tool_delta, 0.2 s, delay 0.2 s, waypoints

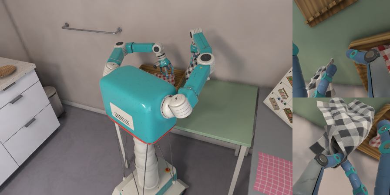R 290 800 1431, 11 94 31, -78 -12 61, 0, tips 0 -4 122, 76 0 122, 0 6 121, -75 0 122. L 87 913 1399, 31 92 -23, -95 32 3, 26, tips 0 20 123, 95 0 109, 0 -20 123, -90 0 114. Base. Camera 1095, -6 62 78, 100 9 0

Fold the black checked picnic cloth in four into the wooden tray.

R512480523500500500500t500516488i499500500m500480486r500500500 L501498504495494501500t500500500i502500498m500500500r496500497
